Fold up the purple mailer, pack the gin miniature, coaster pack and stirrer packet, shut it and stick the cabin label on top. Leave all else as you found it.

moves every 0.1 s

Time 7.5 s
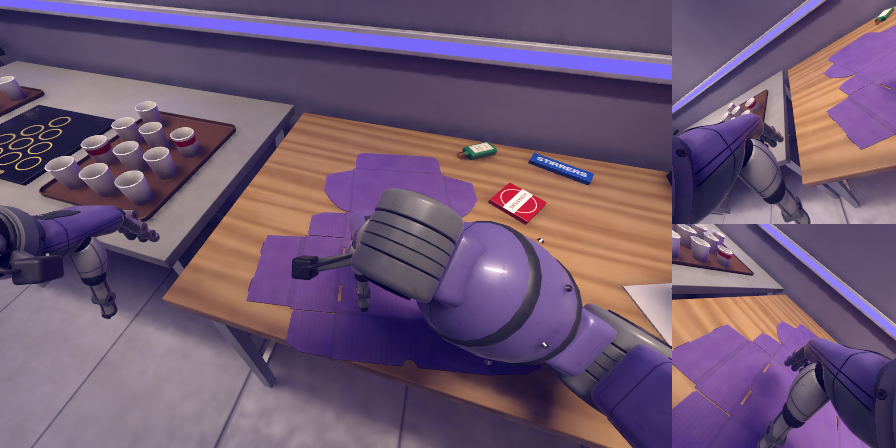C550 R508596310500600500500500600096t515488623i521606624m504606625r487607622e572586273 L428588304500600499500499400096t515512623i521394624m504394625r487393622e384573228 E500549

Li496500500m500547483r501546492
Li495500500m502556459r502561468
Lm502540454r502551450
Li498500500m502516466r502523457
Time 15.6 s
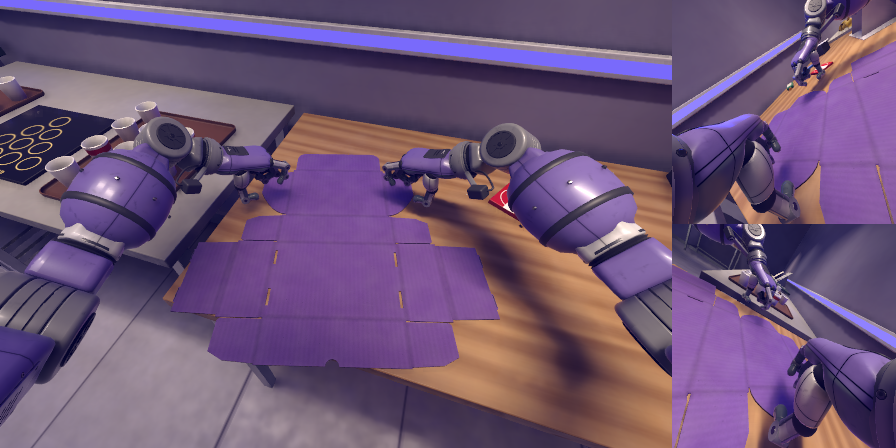C550 R535610365481597514421476557030t515516607i516578608m506544574r490540566e587572277 L463610367521597513418524448030t516484607i516422608m506456574r490460566e418577279 E500549

hold
R502502504500501500500 L513499505503501504500t499504504i499496504
R503503507499502500500 L525499509507502508500t499508511i499491513
R504504510499502499500 L533498512509503510500t500511515i500489516
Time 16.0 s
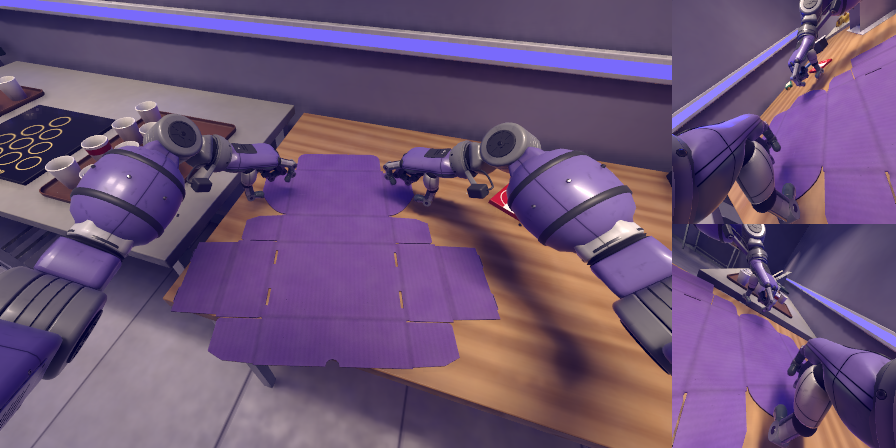C550 R535611366481597514422476558030t515516607i516578608m506544574r490540566e586572277 L467610369516597516416522450036t515488611i515418614m506456574r490460566e421576281 E500549

R505504510499502499500 L531500511509503510500t499515513i500485512
R505504510500502499500 L532499512509503510500t499517507i500487505
R504504509500503499500 L531499511509503510500t501515501i500489500
R504504509500503499500 L532499511509503511500t501508499i500492498
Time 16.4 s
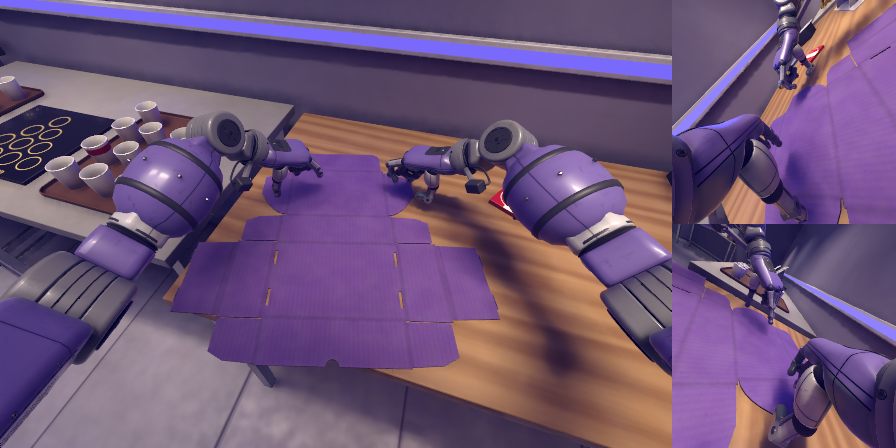C550 R537613370483598514423478560030t515516607i516578608m506544574r490540566e583571280 L479610374503596528411516456064t515507624i515400625m506456574r490460566e428575285 E500549

R504503509499502499500 L531499511509503511500t500505499
R503502506 L531500511509503510500
R501501502500501499500 L531499512509503510500t500502500
L531500512509503510500i500499500
